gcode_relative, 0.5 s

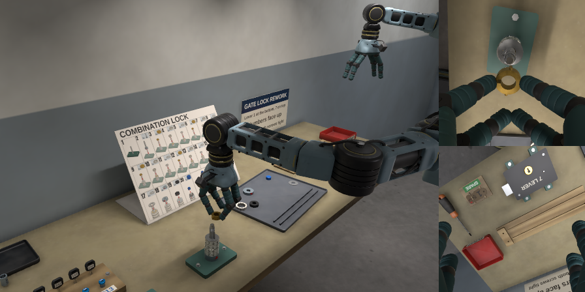R 471 -197 379, 0 0 -100, 44 90 0, 112, tips 19 -66 131, 19 66 131, -19 66 131, -19 -66 131. L 428 591 142, 0 -1 -100, 98 19 0, 20, tips 19 14 130, 19 -22 131, -19 -7 128, -19 7 128. Base. Camera -143 1153 660, 66 -64 -39, -69 -72 2

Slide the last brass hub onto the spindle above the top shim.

T2 G91 G1 X-0.4 Y1.2 Z0.0 A0.0 B0.0 C0.0 S6.1
T2 M100 (thumb) 0.0 4.5 2.0
T2 M100 (index) 0.0 -8.1 2.1
T2 M100 (middle) 0.0 -7.9 2.2
T2 M100 (ring) 0.0 7.9 2.2
